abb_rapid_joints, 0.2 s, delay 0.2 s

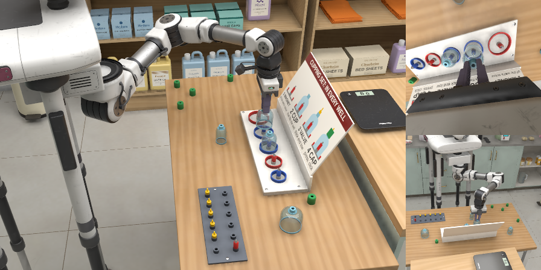R joints -47 101 81 102 77 96 136, 730 -49 122, 0 0 -100, 22 98 0, 15. Torso joints 540. Base. Camera 163 -1193 991, 24 76 -61, 95 -31 -2
MoveAbsJ [-46.7,101.1,80.6,102.1,77.1,96.4,135.7], vmax, fine, tool0;
g_MoveTo 15.0;
Set_torso [540.4];
Set_base [0.0,0.0,0.0];

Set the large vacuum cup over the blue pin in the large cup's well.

MoveAbsJ [-47.0,98.9,83.2,103.6,79.8,94.1,135.3], vmax, fine, tool0;
g_MoveTo 10.6;
